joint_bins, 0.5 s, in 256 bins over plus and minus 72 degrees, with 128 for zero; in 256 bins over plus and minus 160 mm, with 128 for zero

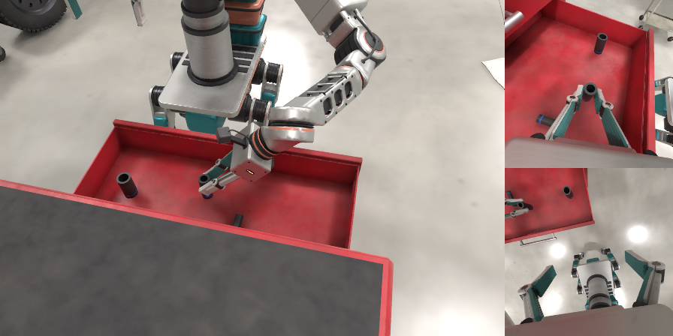R joints 141 14 -95 93 -93 112 -138, 494 -21 1052, 0 0 -100, 0 -100 0, 144. L joints 69 42 -43 80 124 -93 -29, 696 236 799, 12 -68 -72, -98 -17 -1, 25. Torso joints 167. Camera 1174 497 1527, -58 -19 -79, -25 97 -5

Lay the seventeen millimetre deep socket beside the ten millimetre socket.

128 128 128 128 128 128 128 255 128 128 128 128 128 128 128 0 128
